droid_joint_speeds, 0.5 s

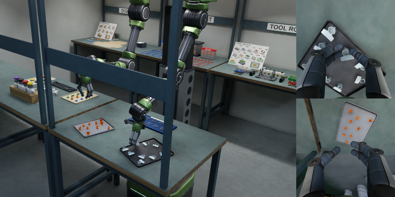R joints -4 16 94 -41 -104 -105, 564 -260 1048, 0 0 -100, -10 100 0, 26, tips 0 -22 145, 12 21 147, -12 21 147. L joints -2 26 47 19 -104 17, 565 155 862, 13 -12 -98, -94 -32 -9, 15, tips 0 17 146, 12 -15 147, -12 -15 147. Torso joints 800. Base. Camera 1707 1076 1727, -75 -55 -37, -60 80 4

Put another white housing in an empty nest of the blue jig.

[0.00, 0.01, -0.01, 0.00, 0.00, 0.00, 0.79, 0.000, 0.000, 0.000, 0.000, 0.000, 0.000, 0.000, 0.000, 0.000, -0.47, -0.80, 1.18, 0.26, 0.23, 1.22, 1.00, 0.000, -0.006, -0.002, 0.000, 0.004, -0.002, 0.000, 0.006, 0.000, 0.000, 0.000, 0.000, 0.000]
